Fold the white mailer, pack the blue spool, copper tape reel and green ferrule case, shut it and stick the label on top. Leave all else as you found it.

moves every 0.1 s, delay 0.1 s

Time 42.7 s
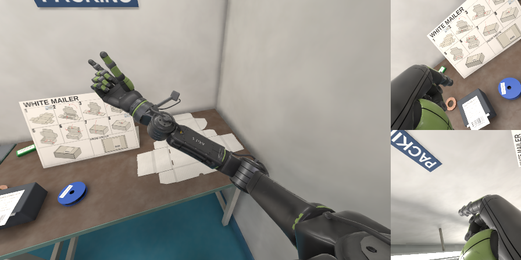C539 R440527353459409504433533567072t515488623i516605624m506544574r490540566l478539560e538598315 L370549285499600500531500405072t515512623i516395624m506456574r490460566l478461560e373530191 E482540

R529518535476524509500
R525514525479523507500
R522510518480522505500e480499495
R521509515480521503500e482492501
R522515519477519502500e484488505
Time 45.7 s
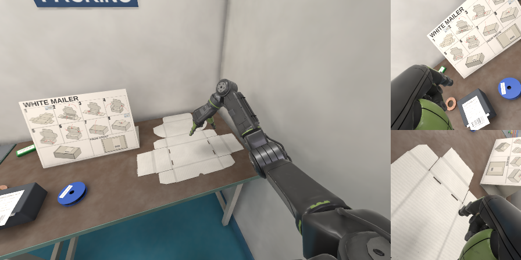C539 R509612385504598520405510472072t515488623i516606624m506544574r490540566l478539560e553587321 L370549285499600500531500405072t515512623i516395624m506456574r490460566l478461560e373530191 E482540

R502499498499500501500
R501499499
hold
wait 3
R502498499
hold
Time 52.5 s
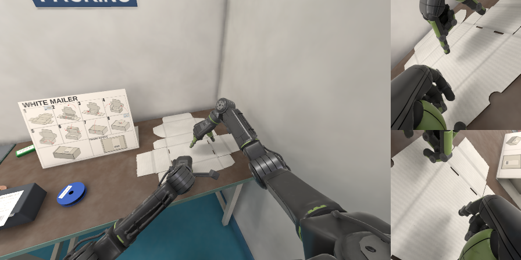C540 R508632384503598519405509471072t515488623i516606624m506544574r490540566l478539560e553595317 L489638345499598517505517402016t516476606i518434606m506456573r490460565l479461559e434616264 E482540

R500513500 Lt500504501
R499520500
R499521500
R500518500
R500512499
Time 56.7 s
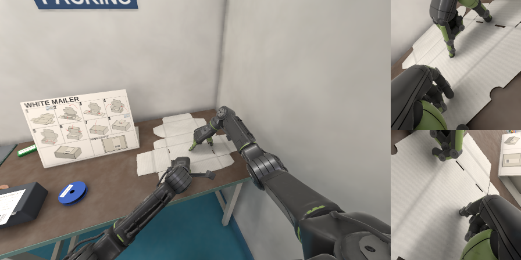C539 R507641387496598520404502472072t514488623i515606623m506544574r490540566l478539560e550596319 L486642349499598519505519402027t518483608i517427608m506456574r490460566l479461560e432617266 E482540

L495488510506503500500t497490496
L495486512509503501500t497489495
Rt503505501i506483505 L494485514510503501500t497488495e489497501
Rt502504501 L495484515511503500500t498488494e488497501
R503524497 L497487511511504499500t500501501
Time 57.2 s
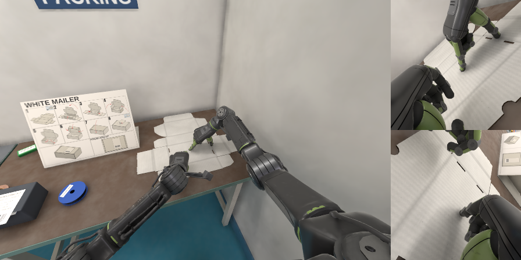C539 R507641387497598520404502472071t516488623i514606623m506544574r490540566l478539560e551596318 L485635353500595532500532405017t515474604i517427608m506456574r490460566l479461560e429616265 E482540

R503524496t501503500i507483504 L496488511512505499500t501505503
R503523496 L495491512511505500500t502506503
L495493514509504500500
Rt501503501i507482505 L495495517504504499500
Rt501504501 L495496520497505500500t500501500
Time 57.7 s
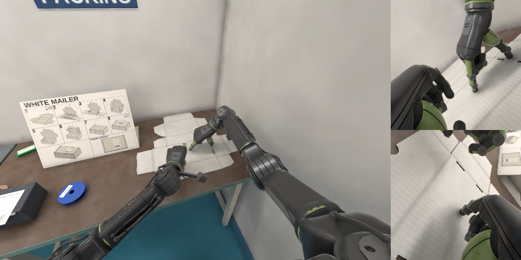C539 R507641387497598520404502472072t516489622i515607623m506544574r490540566l478539560e551596318 L484629359504587549492549413021t517478606i517427608m506456574r490460566l479461560e424615264 E482540

Ri507481505 L495498521492504501500
Ri507481505 L495501522490502501500
Rt500504501 L494505521489500501500
L494507520488500501500
L496507515490500501500
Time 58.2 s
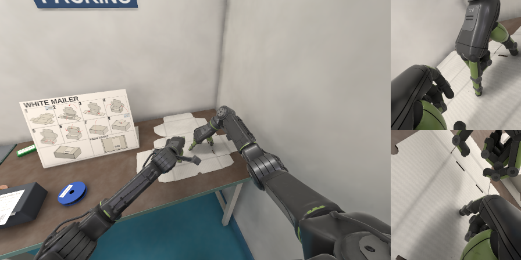C539 R507641387497598520404502472072t516488622i515607623m506544574r490540566l478539560e551596318 L481630371504595532488532406022t517479606i517427608m506456574r490460566l479461560e426605276 E482540

hold
R503523496i507480506 L499500498500497500500
L500497491502491500500e501506495
L500496487503487500500
L501496485504486500500
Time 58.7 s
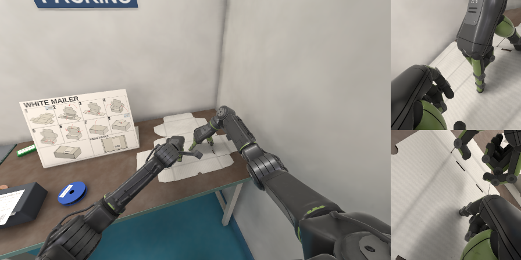C539 R507641387497598520404503473071t516489622i515606623m506544574r490540566l478539560e551596318 L480630369501595530496530405022t517479606i517427608m506456574r490460566l479461560e427604276 E482540

L502497486503486500500
L502498486502485500500e512506497
L502498487501485500500e509500502
Ri508480506 L502499487500485500500e507496505
Rt500504501 L502500490499489500500t500495500i500505500e505494506
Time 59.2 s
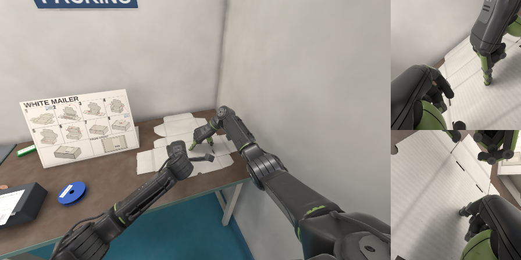C539 R507641387497598520404502473071t516488622i515605624m506544574r490540566l478539560e551596318 L481629360492594534525535410022t517479606i517427608m506456574r490460566l479461560e433608275 E482540

Rt499504501 L501502494e501495505
L500503497i501505500e497496503
L500503498i501505500e496496503
Ri507483505 L501502498500500500500i501505500e497497502
L501503498t500503500i500505500
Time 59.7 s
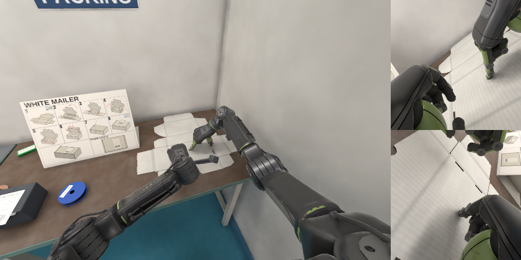C539 R507641387496598520404502473070t515489623i516604624m506544574r490540566l478539560e551596318 L482630358490594533528535411013t517474606i518434608m506456574r490460566l479461560e432606276 E482540

L501503498i500505500
Ri507483504 L501504498t500503500i500505500
Ri507483504 L500503498i501505500
L500503498i501505500
L500503498i501505500
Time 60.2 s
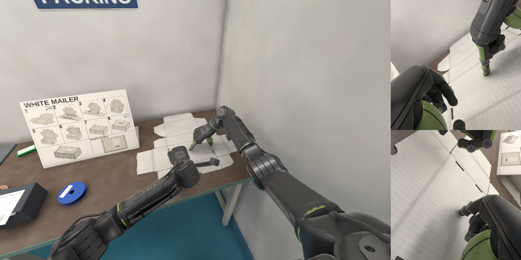C539 R507641387497598520404502473069t515490623i515606624m506544574r490540566l478539560e551596318 L482631356490594533528535411013t517477606i518441608m506457574r490460566l479461560e431607275 E482540

Ri507482505 L500503498i500505500
L500502498i500505499
Rt500501500 L501502498t500496499i500504497r500500499
Rt501501500 L500502499t500496500i500503499r499500500
Lt501495500r499500500
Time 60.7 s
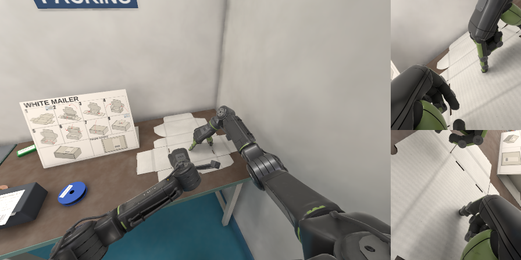C539 R507641387497598520404503473069t515491623i515606624m506544574r490540566l478539560e551596318 L483632354490594533528535411008t517475606i519448607m506457574r490460566l479461560e431608274 E482540

Lt501496500i500501501r500500501
Lt501495500
Ri507481505 Lt500495500
Lt500495500
Lt500495500
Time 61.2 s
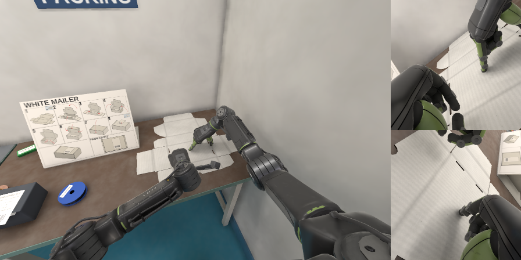C539 R507641387497598520404503473069t515491623i515606624m506544574r490540566l478539560e551596318 L483632354490594533528535411000t518467606i519449608m506457574r490460567l479461560e431608274 E482540

Lt500495500
L500501502t500495500
L500502503t500495500
Rt502501500 Lt500495500
Lt500495500
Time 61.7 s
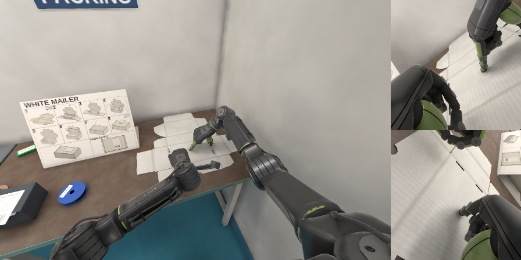C539 R507641387497598520404503473069t515491623i515606624m506544574r490540566l478539560e551596318 L483633355490594533528535411000t518460607i519448608m506457574r490460567l479461560e432608274 E482540

Rt502502500 Lt500498498i500503498m500500499r500500499l500500499
Lm500500497r500500497l500500498
Ll500500497
Lm500500497r500500497
Lm500500497r500500497l501499498
Rt502502501 Lr500499498
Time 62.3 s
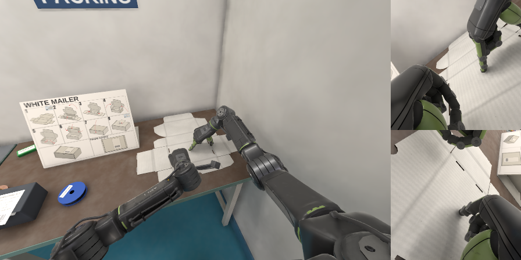C539 R507641387497598520404503472069t515490622i515606624m506544574r490540566l478539560e551596318 L483633355490594533528535411000t517461606i519449607m506456570r490460563l479460556e432608274 E482540

Lr500499498l500500499
Lm500500499l500500499
Ri506480505
hold
Li500502499
hold
hold
hold
hold
Li500501499
hold
Lt500499499
hold
hold
hold
hold
hold
Lt501498499
hold
hold
Rt502501500
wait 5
Li500502499
hold
Ri506481504
hold
Rt503502500
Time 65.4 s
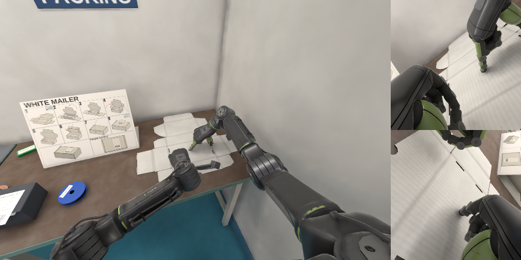C539 R507641387497598520404502472070t515490623i515606624m506544574r490540566l478539560e551596318 L483633355490594533528535411000t518461606i519449607m507456568r490459561l479460555e432608274 E482540

Ri506481505 L499500502
hold
Ri506480505 L500501499498503500500t500499500i501500500
L502503495494508499500t499506501i499492501m500500502r500500502l500500502
L503504493492512499500t499513501i498482501
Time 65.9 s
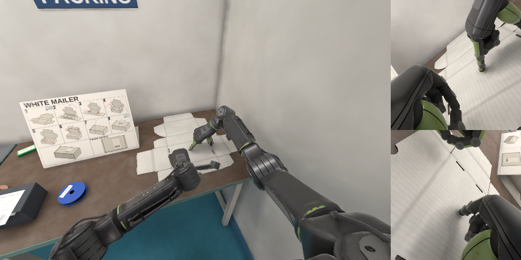C539 R507641387497598520404502472070t515490622i515606623m506544574r490540566l478539560e551596318 L483633354491595531525532409000t518461606i520449607m507456568r490459561l479460555e431608274 E482540

L503505492491514499500t499516501i497480500m500500506l500500503
L503508491491513498500t500511499r500500502
L503513489493510498500t500507500r500500502
Ri506479505 L503513490496507499500r500500502e493502496
L502508496r500500502l500501501e496500499
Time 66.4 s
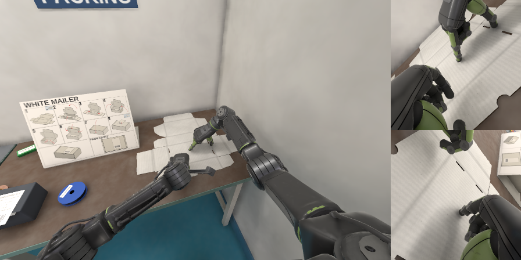C539 R507641387497598520404502472070t515490622i515606623m506544574r490540566l478539560e551596318 L486638348499598518505518402021t517478606i517428608m507456574r490459564l478460558e426608273 E482540

hold
Lr500501501
Ll501500501
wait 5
Ri506478505
hold
hold
hold
hold
Ri505479505
hold
Ri505480505
Ri506480505
Ri506481505
hold
Rt503501500
Ri506482505
hold
L499503500
L499508499499500500500
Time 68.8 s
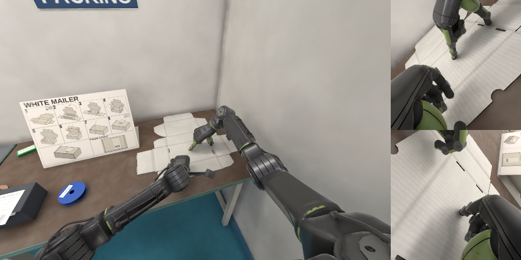C539 R507641387497598520404503472070t515490622i515606624m506544574r490540566l478539560e551596318 L486639348499598518504518402022t517479607i517427608m507456574r490460566l479461560e425608272 E482540

L498511499
L498512499
L499510499
L499505500
Ri507481505
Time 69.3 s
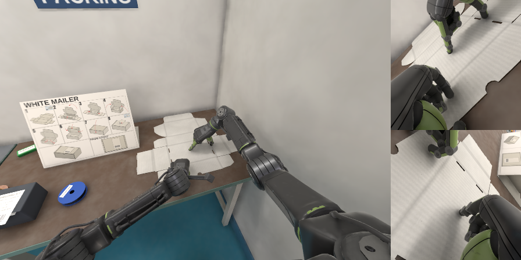C539 R507641387497598520404503472070t515490622i515606624m506544574r490540566l478539560e551596318 L486643347499599517504517402021t517478606i517427608m507456574r490460566l479461560e424610271 E482540

hold
Lt500502501
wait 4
Lt500502502
hold
hold
L498502505t500503502
L496501508
L496501509
L497502506
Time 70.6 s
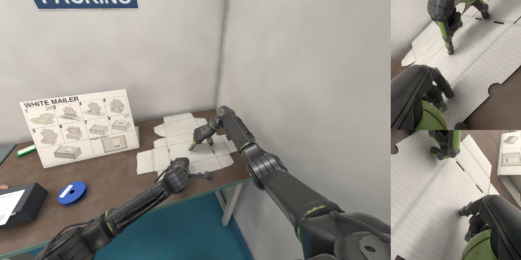C539 R507641387497598520404502472070t515490622i515606624m506544574r490540566l478539560e551596318 L485643348499599517504517401024t517481607i517427608m507456574r490460566l479461560e425609271 E482540

Ri507481505 Lt500499500
L498503504
Lt499498499
Lt499497499
Lt499496499
hold
Lt499495499
Ri507480505 Lt499494498
L497502505
L497502507
L496502508t500493498
hold
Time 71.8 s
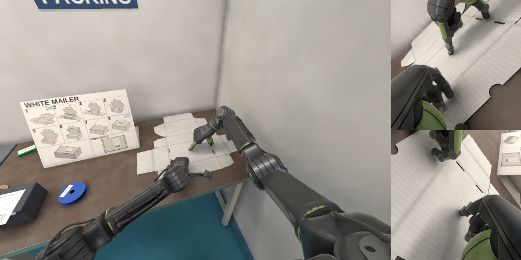C539 R507641388497598520404502472070t515490622i515605624m506544574r490540566l478539560e551596318 L485643349499599516504516401025t517482607i517427608m507456574r490460566l479461560e425609272 E482540

Ri508481505 Lt499492498
R504524497 Lt499491497
hold
Lt499490497
L497502508
hold
Lt499491498
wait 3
Ri508481505
Lt499490498
hold
hold
Lt499490499
hold
Lt500490499
hold
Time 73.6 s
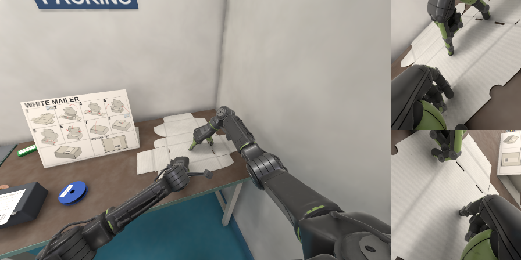C539 R507641388497598520404502473069t516490622i515605624m506544574r490540566l478539560e551596319 L485643350499599516504516401026t517482608i517427608m507456574r490460566l479461560e425609273 E482540

Ri509482505
L496502507
L496500508
R504525496 L496498508501501500500
L497496508503501500500t500489498
L496493509504501500500
Ri508482505 L496490509505502500500t500488497
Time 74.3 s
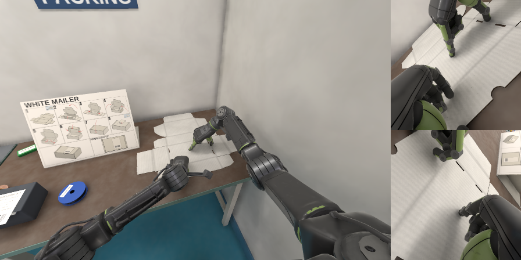C539 R507641388497598520404502473069t516490622i515605624m506544574r490540566l478539560e551596318 L485642350500598518503518402027t517484609i517427608m507456574r490460566l479461560e424608272 E482540

L496486511507503500500
L496485513509503500500t500487496
Rt503502501i508483505 L495484515511503500500e490495501
L494484517512503500500
L493485521513503500500
